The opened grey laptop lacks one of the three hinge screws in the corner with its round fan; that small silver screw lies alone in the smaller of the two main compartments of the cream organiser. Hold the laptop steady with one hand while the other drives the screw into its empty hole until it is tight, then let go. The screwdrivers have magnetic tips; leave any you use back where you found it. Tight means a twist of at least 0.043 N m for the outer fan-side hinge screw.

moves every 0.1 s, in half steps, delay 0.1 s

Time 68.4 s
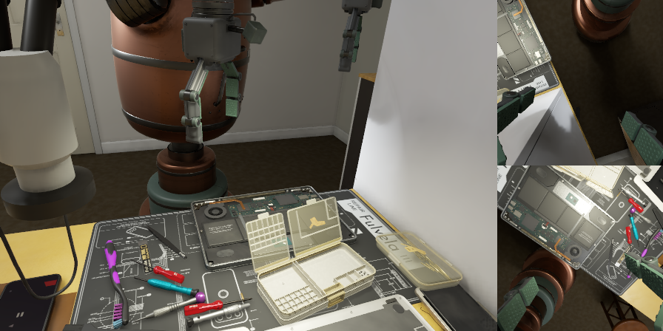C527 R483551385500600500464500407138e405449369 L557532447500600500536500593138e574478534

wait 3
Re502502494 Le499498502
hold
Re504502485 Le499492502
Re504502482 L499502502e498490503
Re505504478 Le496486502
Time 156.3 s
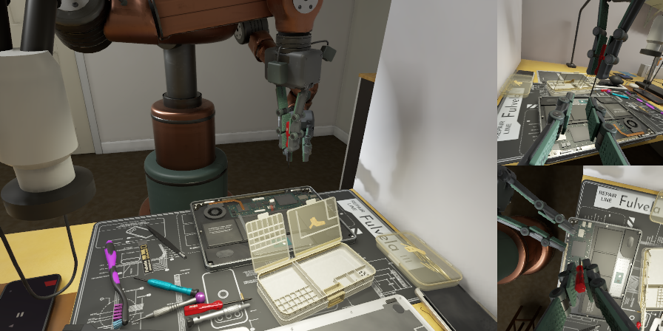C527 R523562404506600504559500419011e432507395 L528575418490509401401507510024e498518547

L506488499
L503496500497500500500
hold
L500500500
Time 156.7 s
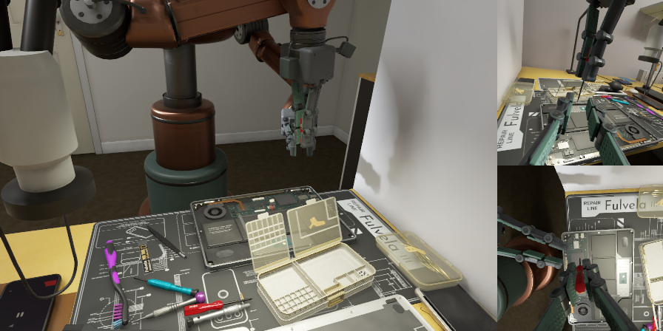C527 R527561404508600504548500412011e434508397 L529573418490507401401507510024e498518547

hold
hold
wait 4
L497498490
L496498479500502500500
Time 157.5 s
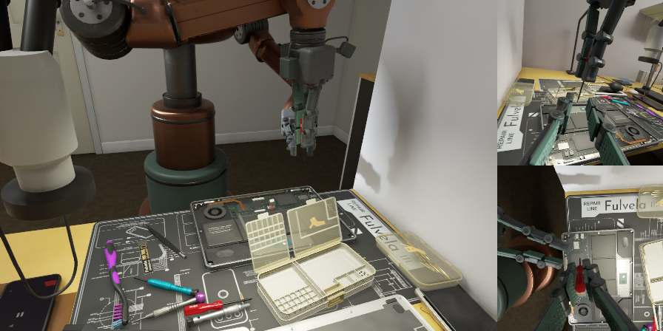C527 R527561404508600504548500412011e434508397 L529573418490506401401507510024e498518546

L496496461
L495496448497502500500
L495496448
L495496455497502500476
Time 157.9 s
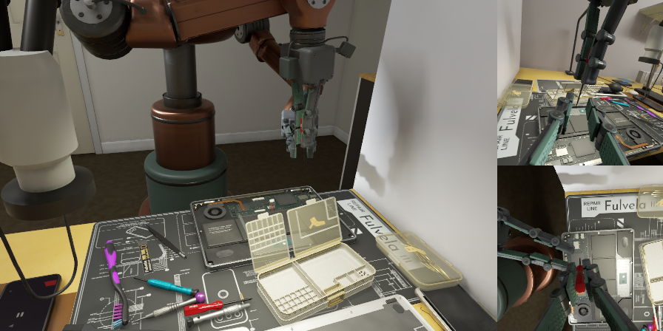C527 R527561404508600504548500412011e434508397 L529573412489505401401507511024e500516539

L497498472
R499498502 L498498486
hold
hold
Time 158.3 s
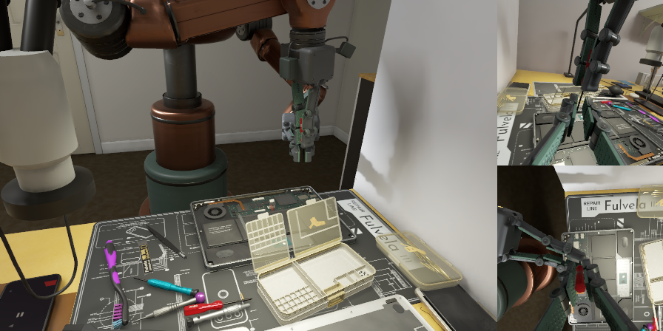C527 R527561404508600504548500412011e434508397 L528573408489504401401507512007e501514534

hold
hold
hold
hold
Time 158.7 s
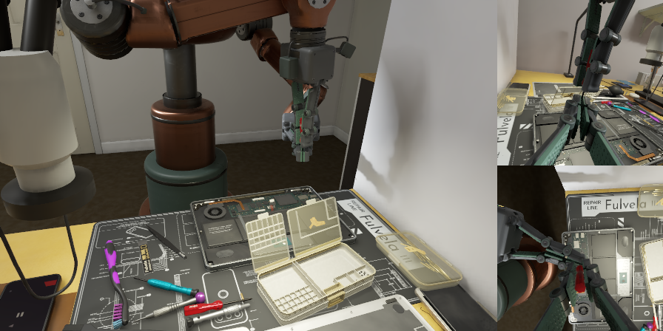C527 R527561404507600504548500412011e434508397 L528573408489504401401508512001e501514534

L499500502502500501500
R502500501501500498512
hold
hold
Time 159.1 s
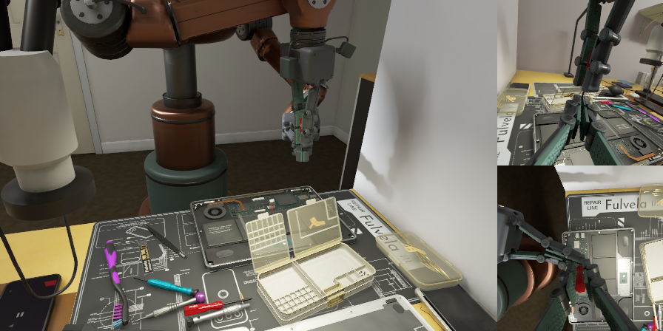C527 R527561404507600505548501412014e434508397 L528573408489505401401507512001e501514535

L500500500
R498500499500502497500
R497500498507500488500
R494500498513500474500
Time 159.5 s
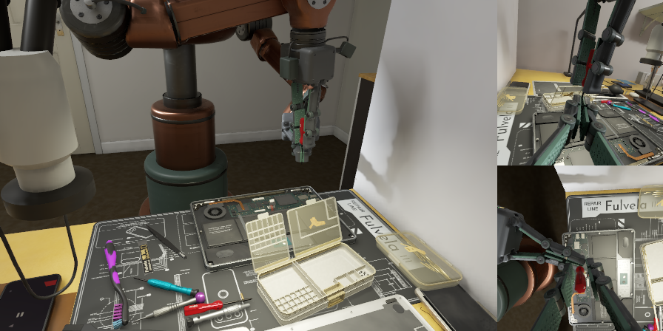C527 R527561405508600505548501412023e434508397 L528573408489505401401507512001e501514535

R492500497522500459500
R490500497530500447500
R488500493535500436500
R488500493538500430500
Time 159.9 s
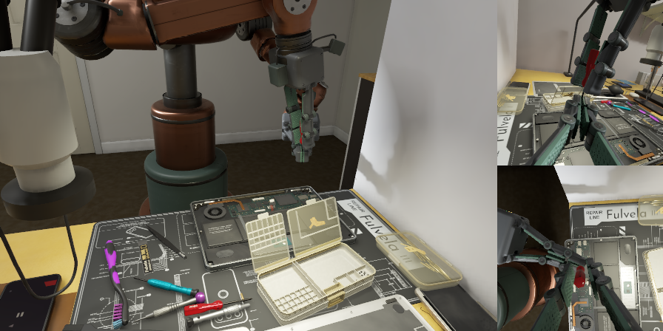C527 R526561404527595516548501412023e417509399 L528573408488505401401507512001e501514535

R488502493540500427500e361496550
R488504493540502424500
R489508491540502427500
R489508491538504430500
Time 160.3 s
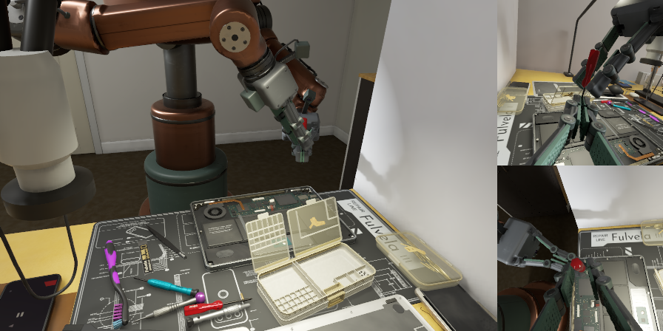C527 R525562404558574534549502413023e398508406 L528573408489505401401507512001e501514535

R493508489533504439500
R495508491527504447500
R498504493519502464500
R500502497510502477486
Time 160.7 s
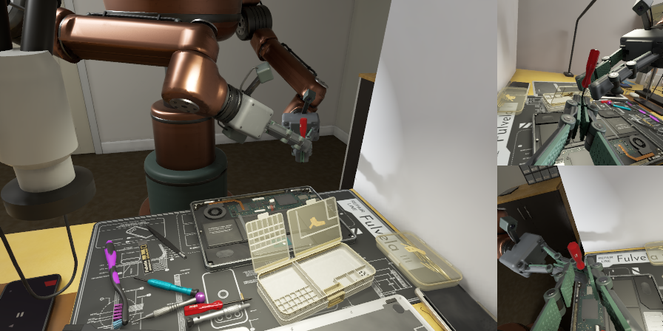C527 R523564403578545543548501412023e394509411 L528573408489505401401507512001e501514535

R500498500
hold
R499500502500500500500
hold
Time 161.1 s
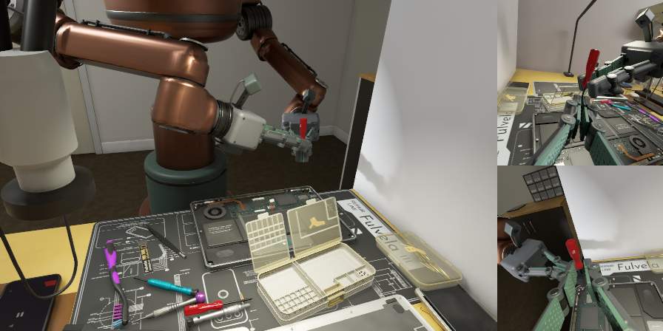C527 R523564402581539544548500412013e394509412 L528573408489505401401507512001e501514535

hold
R500500500500500500496 L502500501500500500510
L502498501500500500508
hold
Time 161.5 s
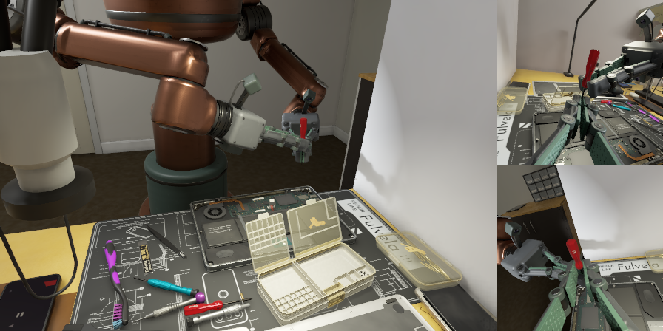C527 R523564402581539544548500412013e394509412 L528573408489505401401507512004e501514535

L500500500
hold
hold
hold
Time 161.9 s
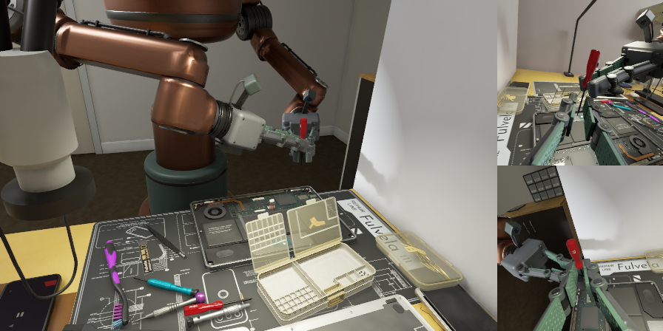C527 R523564402581539544548500412012e394509412 L528573408489505401401507512014e501514534

hold
L501498511
R497500500499500502500 L503498525
R489502494498502509500 L505494548e495520565
R477508484498506519500 L508488570500500500540e492524591
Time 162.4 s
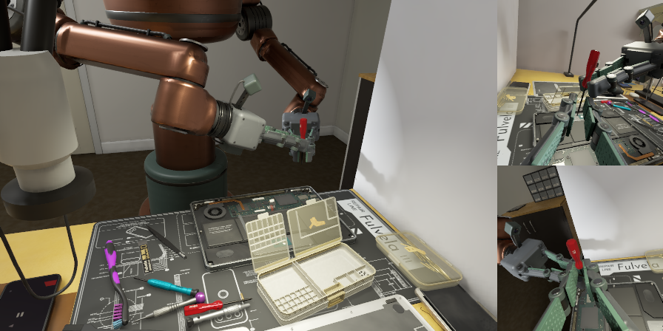C527 R523564402581539544548500412012e394509412 L528573409489505401401507512014e500515538

R454518468499514537500 L511474593498500499540e491526621
R432526451499522553500 L509464604498500499540e490520635
R413534439496528566500e454464471 L505458596498500499539
R404536431495532573500e466466473 L501462575
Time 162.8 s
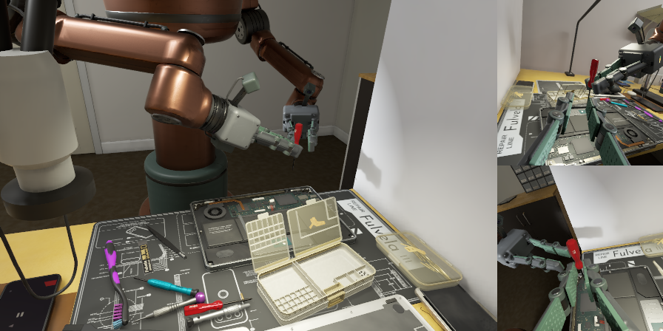C527 R516567398575554539541508409012e388505408 L530569422489506401401508511033e499519557

R398538426495532577500e480472471 L501474547
R397538423496534579500
R396538422495534580500
R396538422495534580500
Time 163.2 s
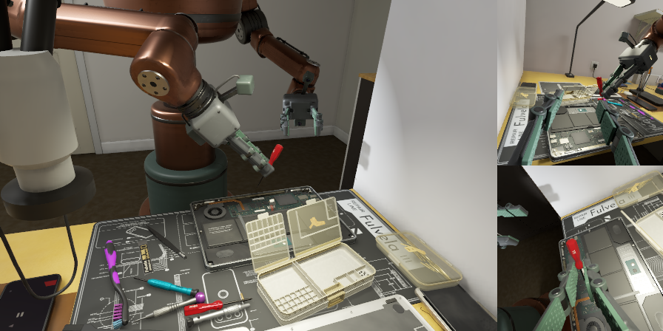C527 R503572389557577528524518404012e385502405 L531565430489506401401508511059e499519564

R395538424495534580500
R393538425496534582500
R393538425495532583500
R392536424495532583500
